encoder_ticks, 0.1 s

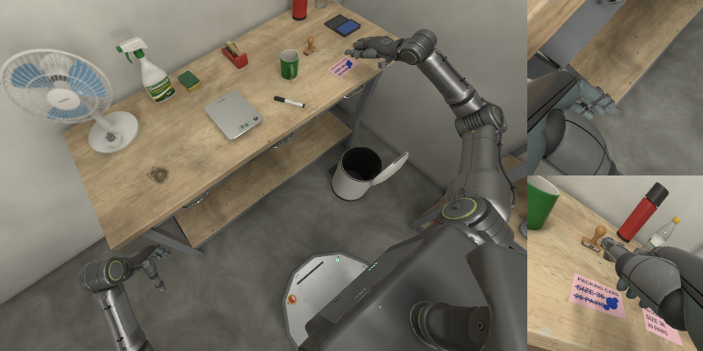R joints 29 70 100 52 -74 28, 685 -601 954, 26 -6 -96, 94 -19 27, 0, tips 76 114 95, 27 96 125, 5 100 133, -15 93 126, -37 82 109. L joints 27 52 103 68 -111 8, 539 462 785, -46 1 -89, -84 32 43, 114, tips 18 13 147, 25 -124 148, 5 -125 149, -15 -125 145, -33 -123 122. Torso joints 552. Camera 240 163 1645, 39 -20 -90, -60 -80 -8
2382,2848,3184,2640,1208,2365,0,76,114,95,27,96,125,5,100,133,-15,93,126,-37,82,109,2360,2644,3216,2821,786,2142,114,18,13,147,25,-124,148,5,-125,149,-15,-125,145,-33,-123,122,552

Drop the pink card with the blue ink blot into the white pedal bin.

2382,2848,3184,2640,1208,2365,0,90,88,112,27,103,139,6,103,136,-15,88,124,-37,81,108,2360,2644,3216,2821,786,2142,114,18,13,147,25,-124,148,5,-124,149,-15,-125,145,-33,-123,122,552
